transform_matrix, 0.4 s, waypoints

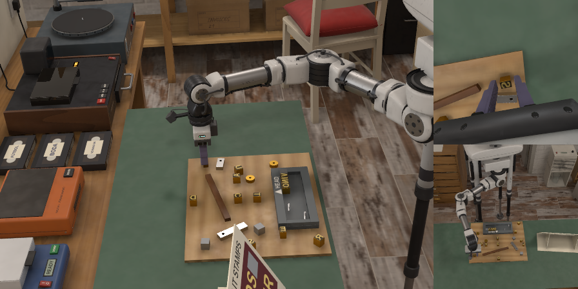R 746 -335 40, -1 0 -100, -20 -98 0, 32. Base. Camera 1080 1266 1150, -19 -81 -55, -96 26 -5
matrix: 0.980 -0.198 -0.009 0.746 -0.198 -0.980 0.000 -0.335 -0.009 0.002 -1.000 0.040; gripper: 0.032
base: 0.000 0.000 0.000

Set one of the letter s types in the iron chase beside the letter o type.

matrix: 0.980 -0.198 -0.009 0.746 -0.198 -0.980 0.000 -0.335 -0.008 0.002 -1.000 0.032
